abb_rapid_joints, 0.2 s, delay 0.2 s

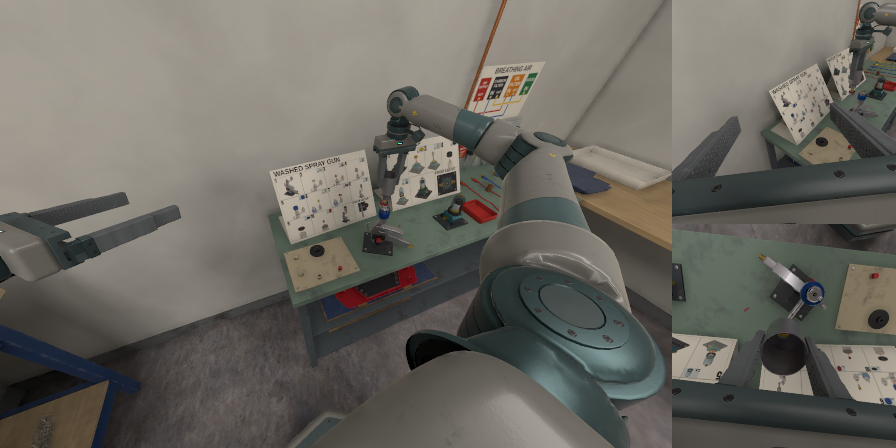R joints 83 74 -75 85 -93 99 -151, 558 -610 252, 0 0 -100, 30 95 0, 55. L joints 46 25 -18 132 -115 77 12, 582 36 435, 50 -82 -28, -84 -53 6, 128. Torso joints 746. Camera 122 -52 688, 58 -44 -68, -60 -80 0
T_ROB_R: MoveAbsJ [83.2,73.6,-74.6,85.2,-92.5,98.5,-151.4], vmax, fine, tool0;
T_ROB_R: g_MoveTo 54.5;
T_ROB_L: MoveAbsJ [45.8,24.8,-18.0,131.9,-115.1,77.0,11.8], vmax, fine, tool0;
T_ROB_L: g_MoveTo 128.0;
Set_torso [746.0];

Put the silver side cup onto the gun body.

T_ROB_R: MoveAbsJ [81.9,73.8,-74.9,85.3,-92.7,96.9,-151.5], vmax, fine, tool0;
T_ROB_R: g_MoveTo 44.4;
